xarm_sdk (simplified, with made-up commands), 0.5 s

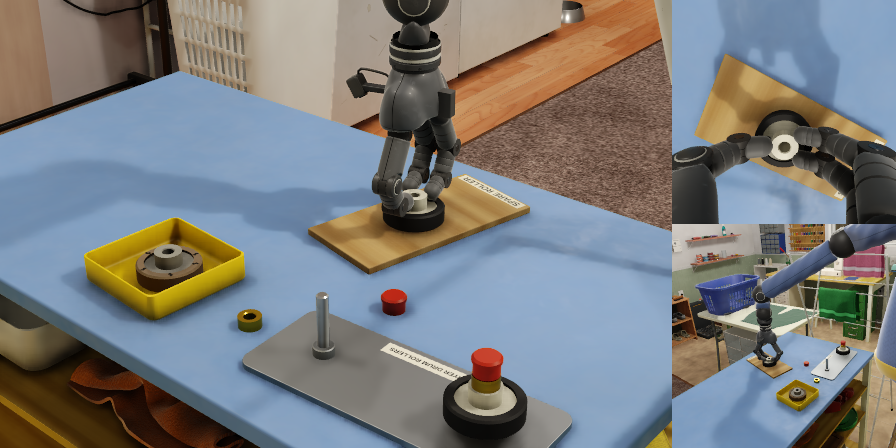R 903 -184 34, 0 0 -100, 95 31 0, 22, tips 0 -24 158, 15 20 160, -15 21 160. Base. Camera 21 -1044 654, 58 66 -47, 74 -67 -2
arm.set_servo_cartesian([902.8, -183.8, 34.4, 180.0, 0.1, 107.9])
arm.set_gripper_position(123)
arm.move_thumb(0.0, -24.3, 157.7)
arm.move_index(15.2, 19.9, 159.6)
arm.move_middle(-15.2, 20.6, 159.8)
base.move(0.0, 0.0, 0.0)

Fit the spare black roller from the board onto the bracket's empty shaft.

arm.set_servo_cartesian([897.1, -187.8, 107.5, 179.1, 0.1, 107.9])
arm.set_gripper_position(37)
arm.move_thumb(0.0, -18.8, 155.9)
arm.move_index(15.2, 14.8, 157.6)
arm.move_middle(-15.2, 14.7, 157.8)
